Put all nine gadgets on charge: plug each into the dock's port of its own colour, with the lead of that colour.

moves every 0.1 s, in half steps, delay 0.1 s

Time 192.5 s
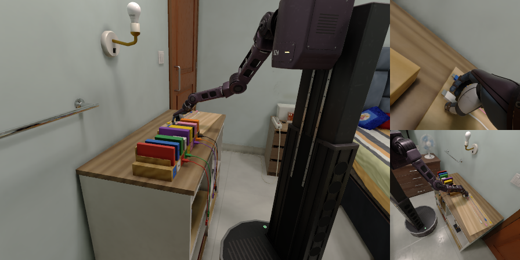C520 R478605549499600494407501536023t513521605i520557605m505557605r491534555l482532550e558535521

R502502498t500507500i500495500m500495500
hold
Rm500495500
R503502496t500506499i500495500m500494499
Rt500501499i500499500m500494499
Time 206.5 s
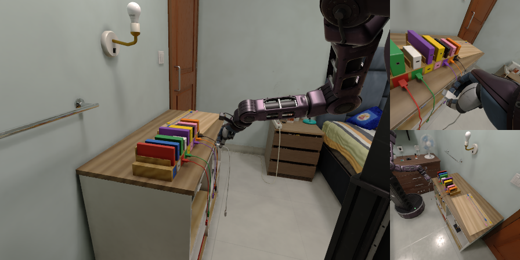C520 R529586441470595499495500600011t513529604i520551605m505552605r492536547l482535543e607528401

R426540459498524482500
R408546453499528478500
R408542457500528480500e363564446
R419538462500526482500e358568392
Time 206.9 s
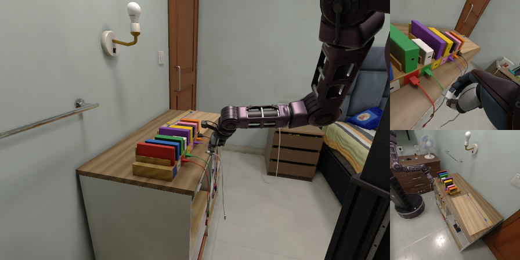C520 R517593435480598501509501600011t513529604i520551605m505552605r492536547l482535543e590538398

R431536462498524482500e356550378
R435534464498520484500e368516411
R437524481499512490500e392494455
R451514496499506494500e425488481
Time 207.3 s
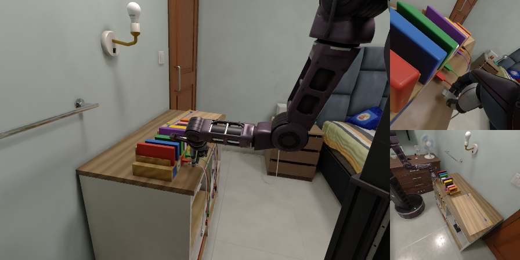C520 R501601428493600502527500596011t513529604i520551605m505552605r492536547l482535543e560548377

R474504501e458492489
R490498501e481496490
R500498498502500502500e493498491
Re495498493
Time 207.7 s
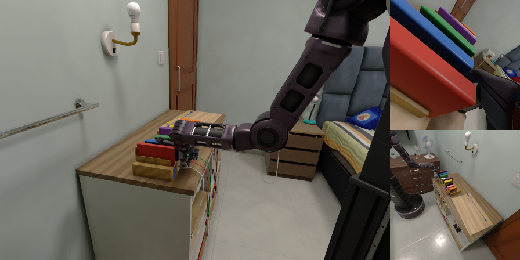C520 R494603427496600501529500596011t513528604i520551605m505552605r492536547l482535543e549546373

hold
hold
hold
hold
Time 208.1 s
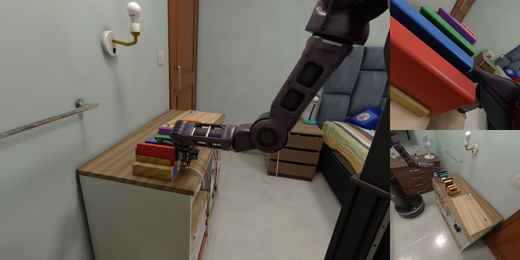C520 R494603427495600502529499596011t513528604i520551605m505552605r492536547l482535543e549546372

R500498498
hold
R502498500
hold
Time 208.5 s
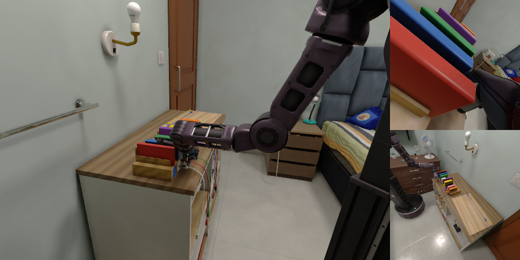C520 R494603427495600502529499596011t513528604i520551605m505552605r492536547l482535543e549546372

hold
hold
hold
hold
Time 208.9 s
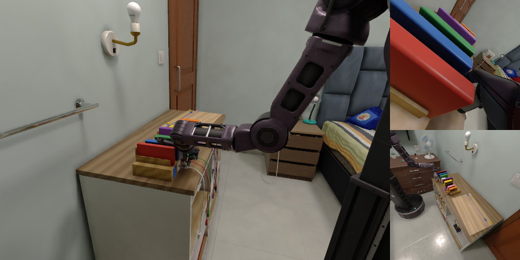C520 R494603428495600502529499596011t513528604i520551605m505552605r492536547l482535543e549546372

hold
R498500500
R494500501e487498495
R494498501e485498492
